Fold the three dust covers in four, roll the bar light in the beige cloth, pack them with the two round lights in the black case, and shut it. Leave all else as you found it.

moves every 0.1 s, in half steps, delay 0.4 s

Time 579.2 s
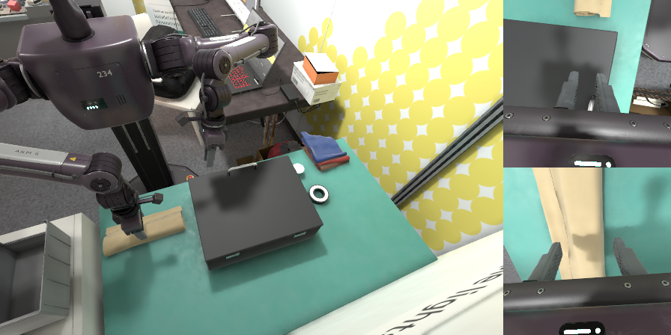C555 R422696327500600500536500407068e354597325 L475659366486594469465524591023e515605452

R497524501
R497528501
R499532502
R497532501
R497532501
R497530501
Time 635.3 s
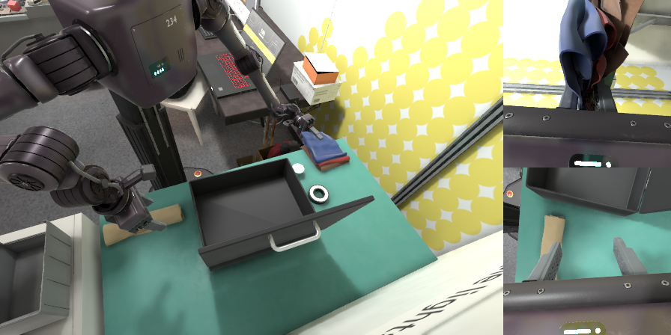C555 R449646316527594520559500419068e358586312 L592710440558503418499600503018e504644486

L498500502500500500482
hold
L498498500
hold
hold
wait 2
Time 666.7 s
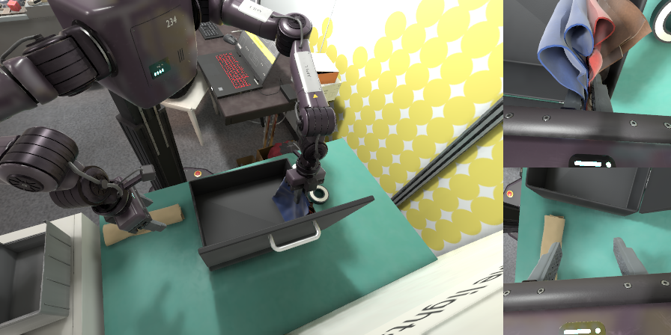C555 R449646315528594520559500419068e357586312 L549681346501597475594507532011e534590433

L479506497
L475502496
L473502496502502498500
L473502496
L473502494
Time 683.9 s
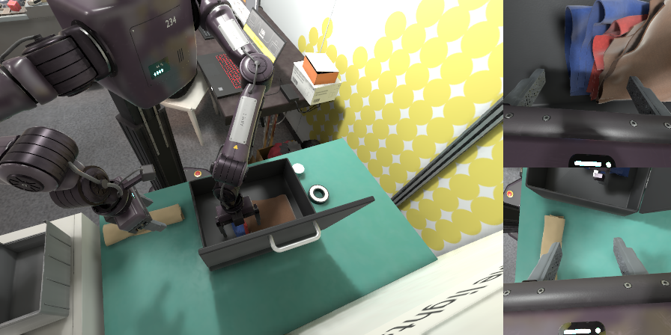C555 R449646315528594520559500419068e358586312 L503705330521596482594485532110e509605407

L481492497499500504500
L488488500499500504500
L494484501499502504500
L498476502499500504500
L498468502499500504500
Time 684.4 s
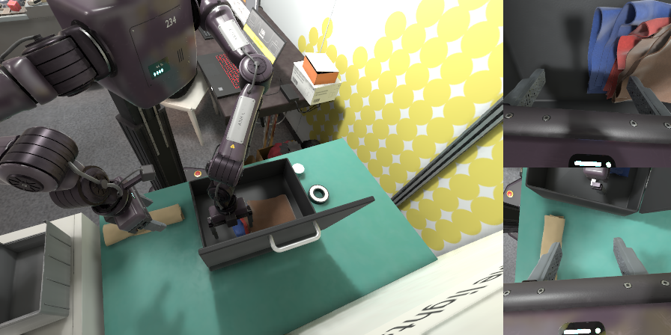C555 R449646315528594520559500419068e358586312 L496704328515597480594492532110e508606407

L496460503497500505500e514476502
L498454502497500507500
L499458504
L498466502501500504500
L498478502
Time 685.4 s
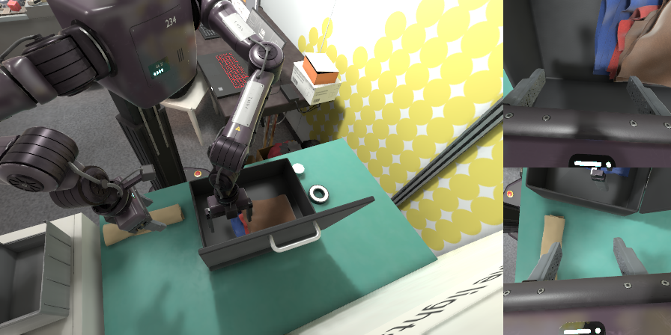C555 R449646315528594520559500419068e358586312 L494689328508597477595500532110e515598409

R493504507498502502500 L506474511500496502500
R490508512497504505500 L512460516500492502500
R486512514 L517452520500490502497
R484514514499504504500 L521452521501490504500
R484514512497504505500 L521456521503490504500
R484516512497504505500 L526464523503490504500
R484516514497504505500e494494503 L528472524503490504500
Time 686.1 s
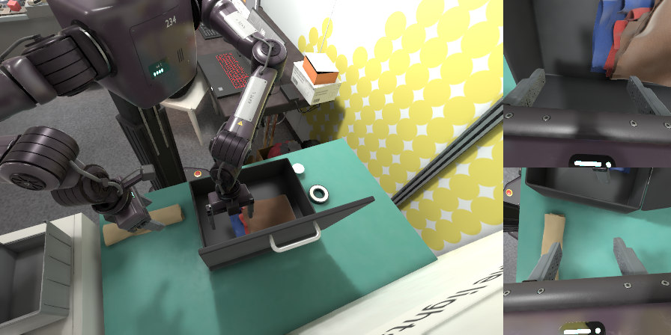C555 R448647316526595518558500418068e357586312 L496684329508597478594501535110e517596411

R482516517497504505500e493490505 L532478524503482506500e516480516
R482518515497504505500e493490505 L534482527505474509500e511476508
R482520515497504505500e495490505 L539486529508472511500e512474510
R480520515497504505500 L545488530508472511500e512472510
R480520517497504505500 L549488529508472511500e512468510
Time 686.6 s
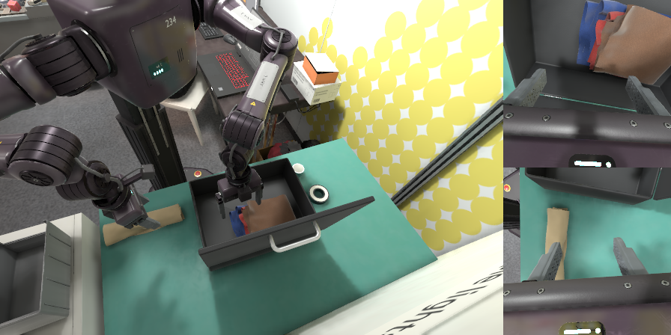C555 R443652319523596515555500416068e355587314 L503673335506598480590503544107e524592417

R478522517497504507500 L553488531508472511500e512466512
R478524517497504507500 L556488534508472513500e510466515
R478524517497506505500 L557488534508472513500e508468513
R480524517497506505500 L557492534508472511500e506484511
R478524517497504505500 L556492534507472509500e506498511
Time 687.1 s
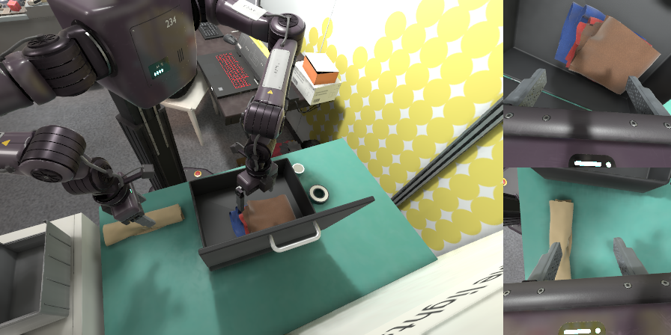C555 R438658323519597511551500414068e352585317 L514669342501599487574508566107e528584421

R482518513499504504500 L547494530507476509500e503496506
R485516510499504504500e500516502 L538494523505480507500e498490498
R487516510e499540506 L533496519505484505500e499494494
R486518512496502503500e498558512 L538498525505480507500e501500496
R482522515497504505500e500558514 L547498530505474509500e502496498
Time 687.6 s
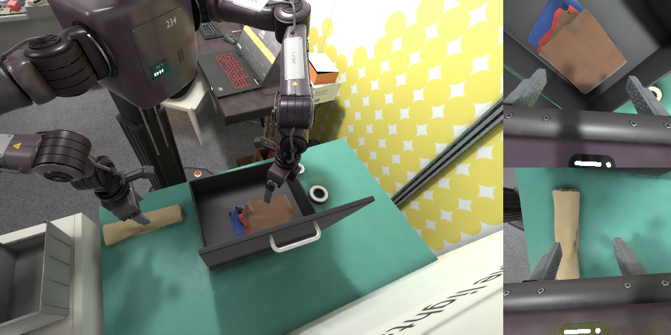C555 R432666327514599508547500412068e350585319 L532667351492599494550509586107e531577427

R484524516497504507500e501538508 L553498531505472505500e499496504
R484526516499504506500 L555498530502470502500
R482526515499504504500 L553500531502468500500
R482526515497504505500e503476490 L553500531502468500500
R482526515497504505500e509464480 L551500531502468500500
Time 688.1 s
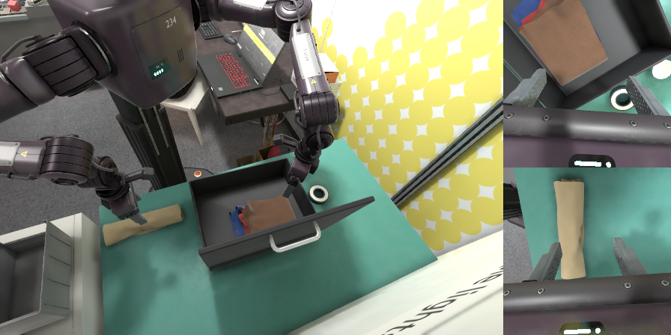C555 R429671330511599505544500410068e349597322 L542666356485599497533508594107e532575428

R482526515497504505500e513468480 L551502531502468500500
R484528514499504504500e519474479 L553504531502470500500
R484528514499504506500e524478472 L553504531500470500500
R484528512497504505500e526476472 L551504529500468500500
R486528514497504505500e530478469 L551504529502468500500
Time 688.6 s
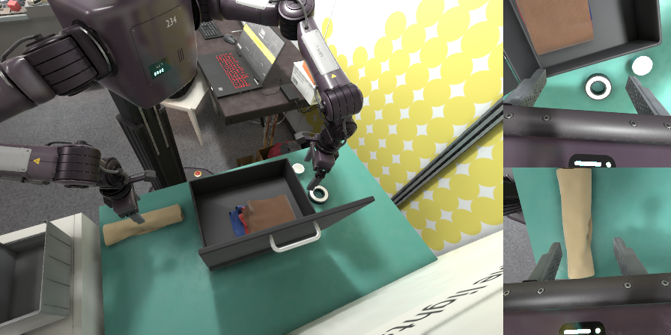C555 R424679333506600503541500409068e349594322 L557666364486599495503506600107e534577432

R488524514499502504500e525488474 L542504526502474500500
R493518507498502502500e523490478 L531504520500482500500
R491512507e516492486 L516504514500490500500
Re509494493 L505498507
hold
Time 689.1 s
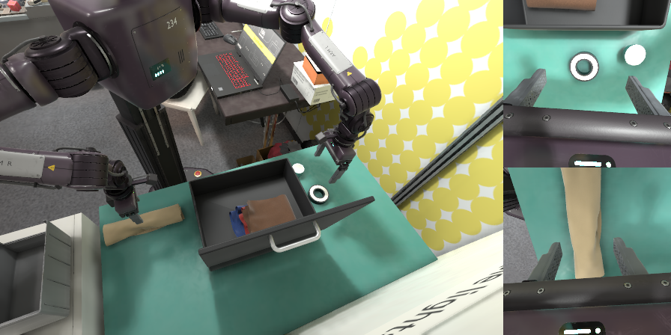C555 R420687337501600501537500407068e354588315 L572668372487599492473504596107e535580434

hold
hold
hold
R500498502 L497500505500498500500
R501498504
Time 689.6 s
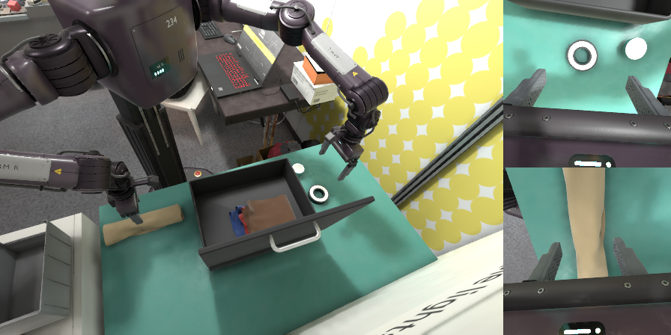C555 R419690338500600500536500407068e356587313 L577669374488599491464504593107e535581433

R501498504 L497500505
hold
hold
R498508502
R498520500
R496530501
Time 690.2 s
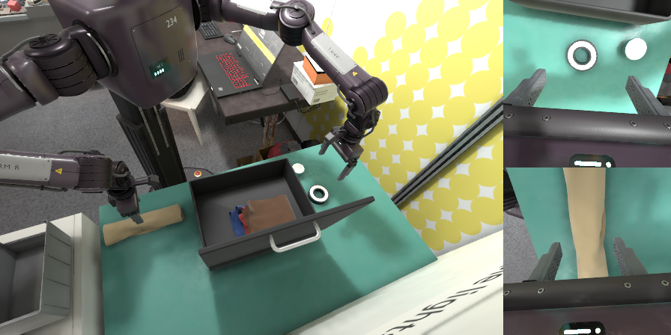C555 R419690338500600500536500407068e357587313 L577669374488599491463504593107e535581433

R496536501500500500503
R496536501
R496532501
R496528503
R499526504
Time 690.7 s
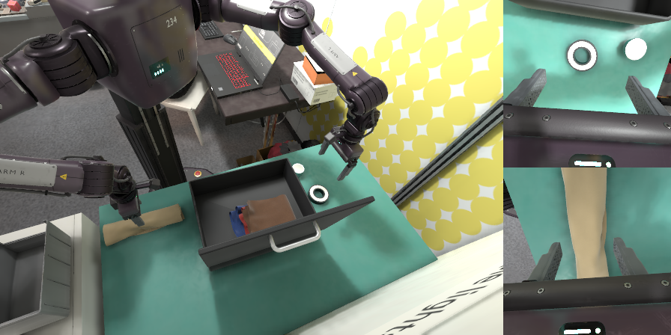C555 R419695338500600500536500407068e359586311 L577669374488599491463504593107e535581433

R499524504e525508488
R500524502e519512493
R500522502
R498520502
R500516502
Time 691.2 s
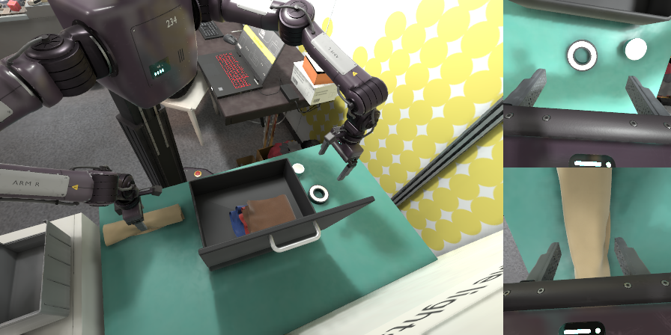C555 R418705337500600500536500407071e368587305 L577669374488599491463504593107e535581433

R500514502
R498510502
R498506502e506506499
R498502502e502504500
R498500502e500504500
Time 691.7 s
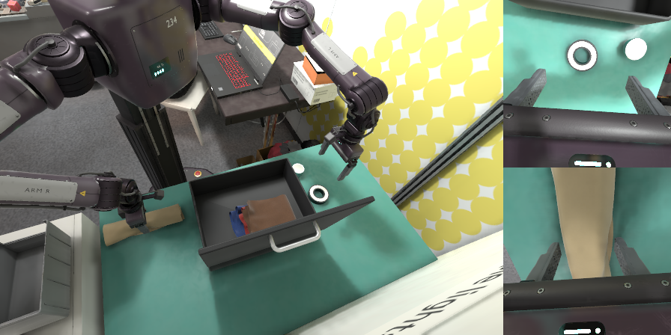C555 R418710337500600500536500407071e372589304 L577669374488599491463504593107e535581433

hold
hold
R500498502500500500460
R498498502500500500460
R500500502498500500460
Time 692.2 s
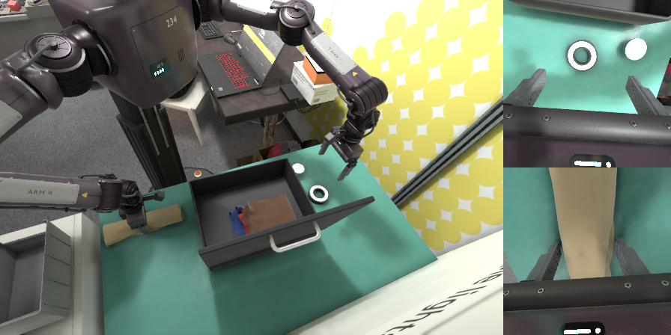C555 R418712337500600500536500407071e372590303 L577669374488599491464504593107e535581433

hold
R498498502500500500460
R498498502500500500490
R498498502500500500490
R498498502500500500490
R500498502500500500490
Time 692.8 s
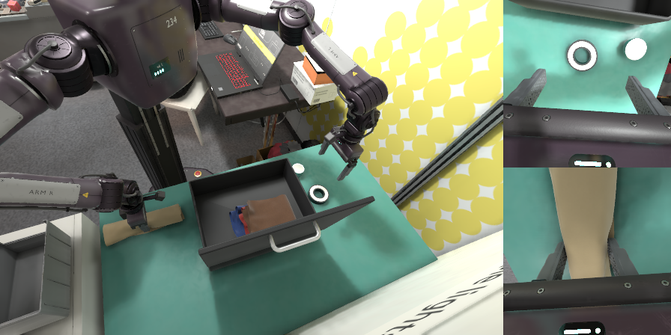C555 R418712338500600500536500407041e373590303 L577669374488599491463504593107e535581433

hold
hold
hold
hold
hold
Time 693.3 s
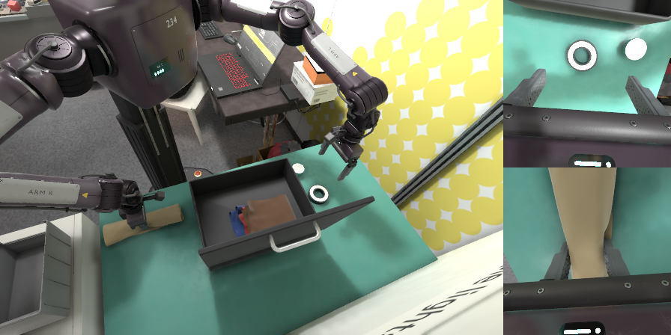C555 R418712337499600500536500407040e373590303 L577669374488599491463504593107e535581433

hold
R498494502
R498490502
R500484502500500498500
R501478504
R498476502
R498474502
R500472502
R500472500
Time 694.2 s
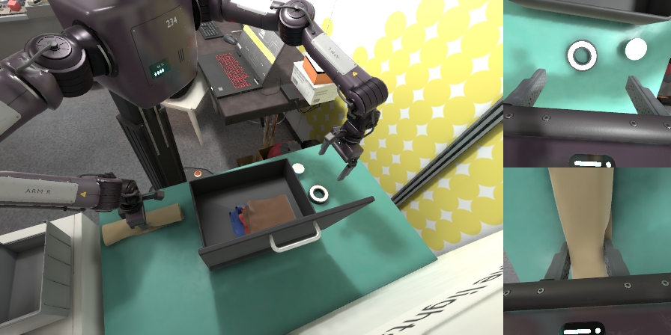C555 R418710337500600500536500407040e371589304 L577669374488599491463504593107e535581433

R500472500
R500472500
R502470498
R501468496
R503468495
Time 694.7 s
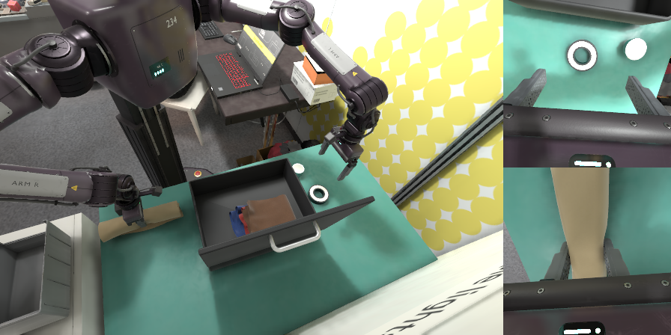C555 R418703337500600500536500407040e366587307 L577669374488599491463504593107e535581433

R503468495
R503472495
R502480498
R500490500
hold
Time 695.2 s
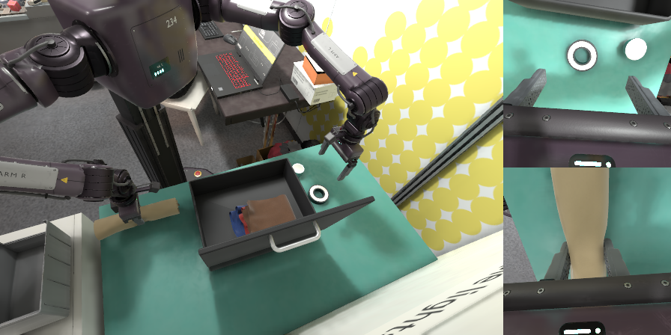C555 R419694336500600500536500407040e360584310 L577669374488599491463504593107e535581433

hold
hold
hold
R500496502
hold
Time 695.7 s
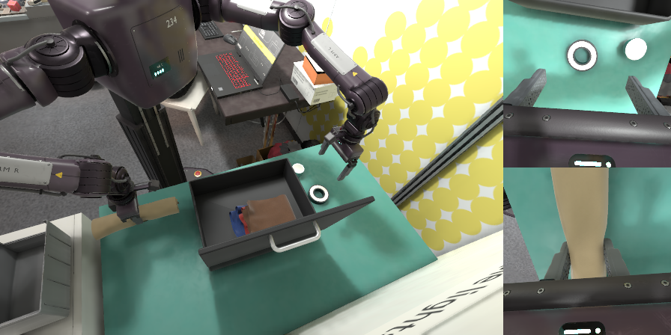C555 R420691335500600500536500407040e359584311 L577669374488599491463504593107e535581433

hold
hold
hold
hold
hold
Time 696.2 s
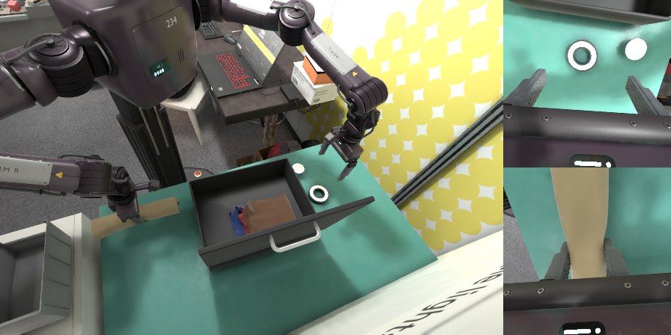C555 R420691335500600500536500407040e359584311 L577669374488599491464504593107e535581433

hold
hold
hold
hold
hold
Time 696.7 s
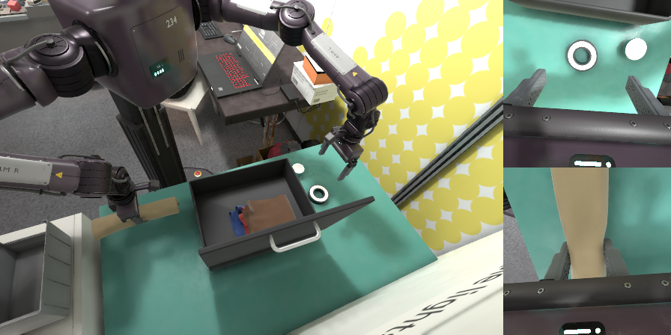C555 R420691335500600500536500407040e359584311 L577669374488599491463504593107e535581433

R500486500
R503474493
R508462489
R510454486
R510450486
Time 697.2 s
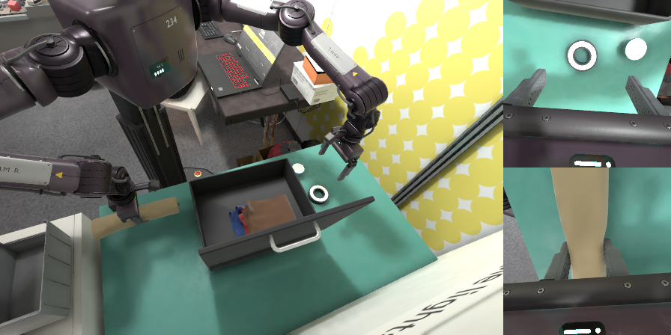C555 R420691335500600500536500407040e359584311 L577669374488599491463504593107e535581433

R512454486
R514458488
R516462488
R517468489
R517472491
